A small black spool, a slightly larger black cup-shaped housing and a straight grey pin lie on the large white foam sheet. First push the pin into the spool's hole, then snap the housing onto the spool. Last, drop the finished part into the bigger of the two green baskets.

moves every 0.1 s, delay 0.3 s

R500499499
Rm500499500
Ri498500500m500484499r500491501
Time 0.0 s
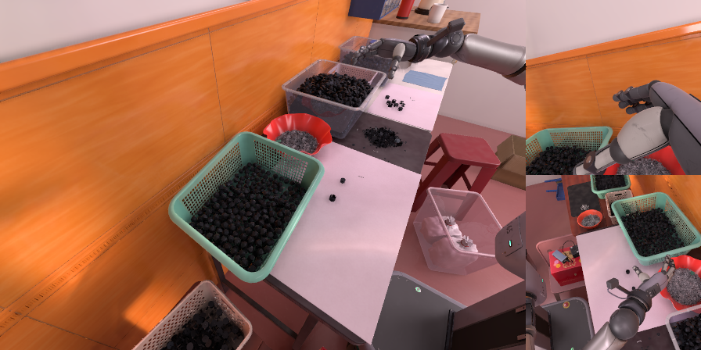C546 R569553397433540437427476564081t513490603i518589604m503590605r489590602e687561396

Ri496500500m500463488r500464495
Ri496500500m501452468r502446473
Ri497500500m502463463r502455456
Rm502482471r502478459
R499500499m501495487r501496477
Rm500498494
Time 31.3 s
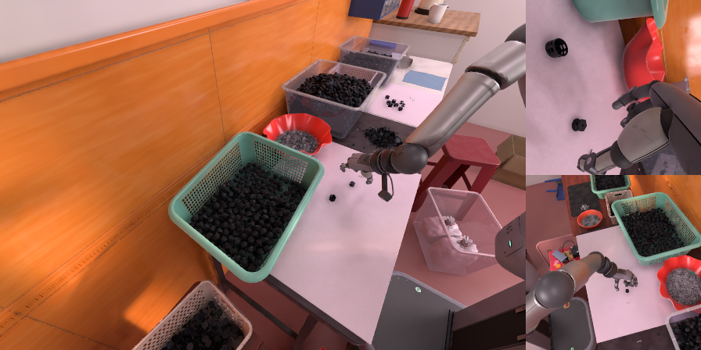C546 R571625372522592532423496564043t513500602i513575601m506537562r492534555e629533367

R507501504499520512500t501510498i501491499
R507501504499520512500t501512499i501488500
R507501504499520511500i501495500
R506501504499520511500i501495500
R506501505500520512500t500504500i500497500
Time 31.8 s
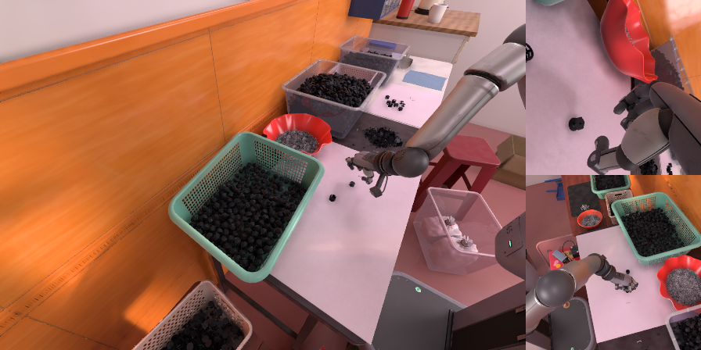C546 R574626374514596525448486584019t514517591i514561592m506537562r492534555e628533367

R506502505500520512500t499493500r500500499
R507502504499519512500t500496500r500500501
R507501504499519511500t500498500r500500501
R507501504499520511500i500499499m500500499r500500499
R506501504499520512500t500502500i500500499m500500501r500500499
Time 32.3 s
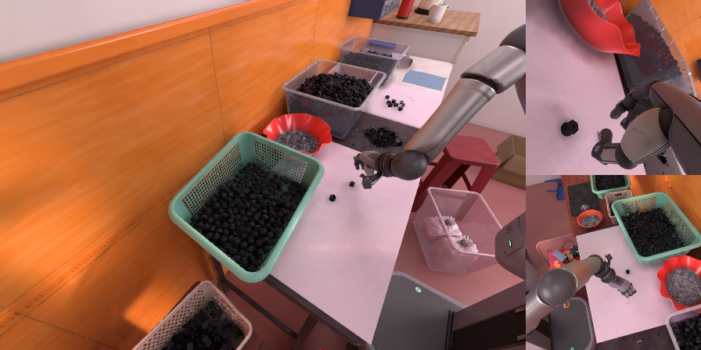C546 R576627376504598522477480595008t514524591i515554592m506537562r492534555e627534367

R506501503499520512500i500499499m499500500
R506501504499520512500t500501499i500499500m500500499r500500499
R507501504499520512500i500500501m499500500r500500501
R507501504499520512500t500502499i500499500m500500499r500500499
R506501504499519511500m500500499
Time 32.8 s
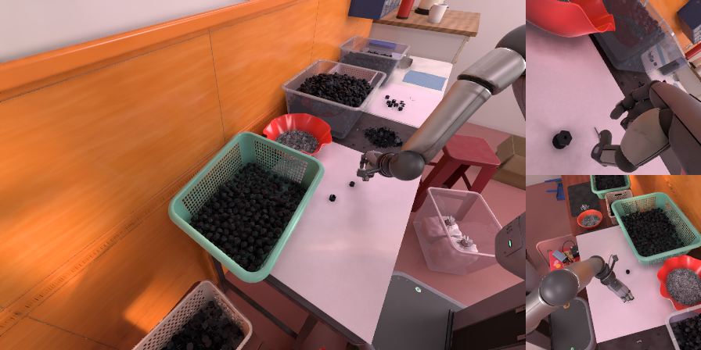C546 R579628378491597521514481597009t514523591i515553591m505536562r492534555e626535367

R506501504499519511500t501502501i500501500m500500501r500500501
R505501503500518510500r500500501
R505501502500515508500
R503501501500510506500
R502500501
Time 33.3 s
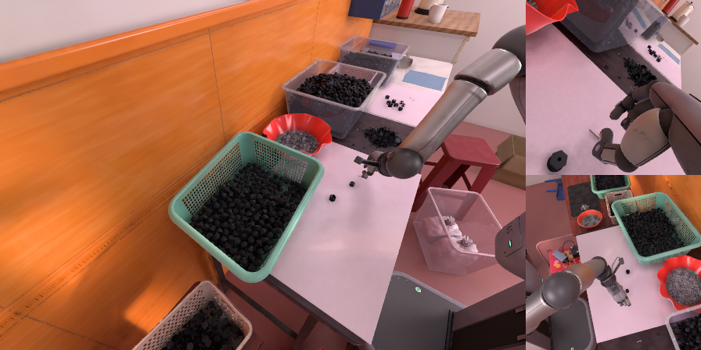C546 R581628380481595523543487589007t514525590i515552591m505536561r492534554e626536369

hold
hold
R500499499500500500500
hold
R500500499
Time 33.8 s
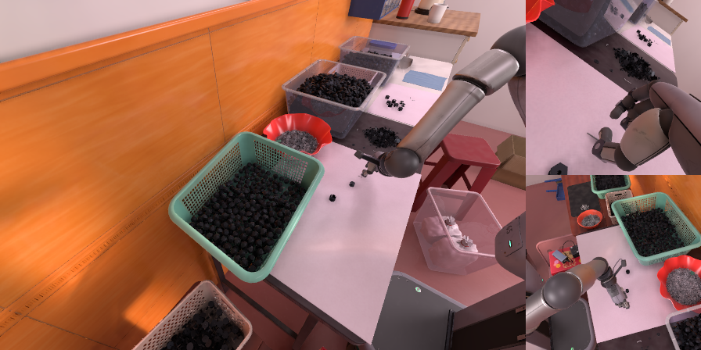C546 R583629381477594526557491582007t515525591i515554591m505536562r492534555e626537370

R500503499
R500507500
R500512500
R500517500
R500517499500499500500
R500515499
R500510499
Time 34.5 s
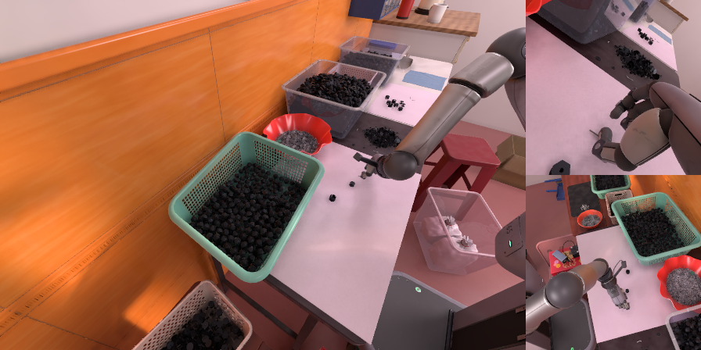C546 R583632381477594526557491582007t515525591i515554591m505536562r492534555e625538370

R500506499
hold
hold
R500501500t499499500
hold
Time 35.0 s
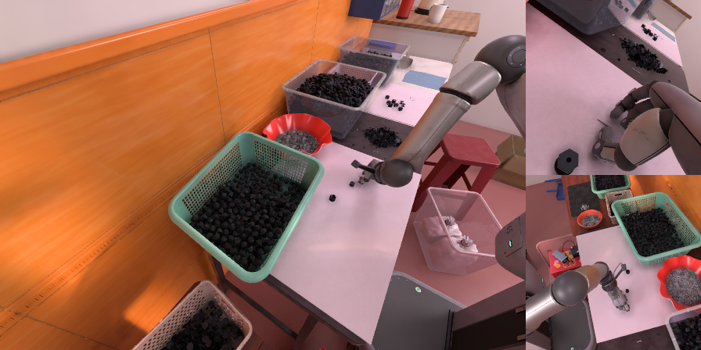C546 R583637381476594526556491582007t515526590i515554591m505536562r492534555e621541370

Rt499499501
hold
Rt499503501i500496500
Rt499504501i500495500
hold
